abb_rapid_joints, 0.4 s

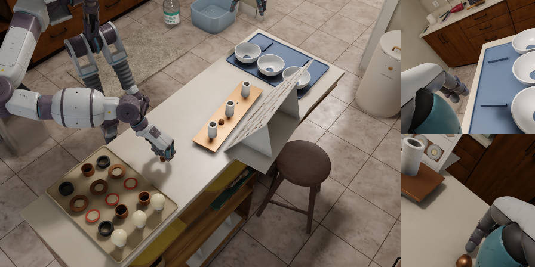R joints 93 48 -86 105 51 -56 45, 750 -132 29, -1 0 -100, 93 36 -1, 17, tips 22 32 153, 23 84 155, 9 54 93. L joints 116 119 -93 137 56 -76 67, 382 612 194, 0 0 -100, -70 -71 0, 119, tips 22 14 152, 34 -130 153, 9 -130 155. Torso joints 489. Camera 1557 -551 1267, -50 38 -78, 60 80 0
T_ROB_R: MoveAbsJ [93.4,48.1,-85.8,104.9,51.1,-55.5,45.0], vmax, fine, tool0;
T_ROB_R: g_MoveTo 16.8;
T_ROB_R: Set_thumb [21.8,32.1,152.9];
T_ROB_R: Set_index [22.6,84.2,154.9];
T_ROB_R: Set_middle [8.8,54.3,92.9];
T_ROB_L: MoveAbsJ [116.5,119.5,-92.9,137.2,55.9,-76.0,66.6], vmax, fine, tool0;
T_ROB_L: g_MoveTo 119.0;
T_ROB_L: Set_thumb [21.9,13.5,151.6];
T_ROB_L: Set_index [33.9,-130.1,153.4];
T_ROB_L: Set_middle [8.7,-129.8,154.8];
Set_torso [488.8];

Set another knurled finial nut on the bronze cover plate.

T_ROB_R: MoveAbsJ [92.8,48.0,-85.9,104.7,50.2,-54.9,45.2], vmax, fine, tool0;
T_ROB_R: g_MoveTo 17.2;
T_ROB_R: Set_thumb [22.0,32.4,152.9];
T_ROB_R: Set_index [22.7,83.6,154.8];
T_ROB_R: Set_middle [8.8,54.4,93.1];
T_ROB_L: Set_thumb [21.8,13.6,151.5];
T_ROB_L: Set_index [33.1,-129.6,153.3];
T_ROB_L: Set_middle [8.7,-129.9,154.8];
